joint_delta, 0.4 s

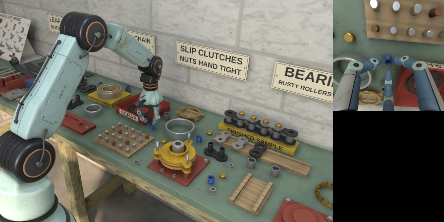R joints 0 25 92 0 51 -65, 509 1 48, 0 0 -100, 43 91 0, 31, tips 0 -24 146, 20 11 147, -20 11 147. Torso joints 160. Base. Camera -337 -685 707, 71 51 -49, 59 -81 0

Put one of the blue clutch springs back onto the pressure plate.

R501520507500473499501t500500499i500500500m500500500
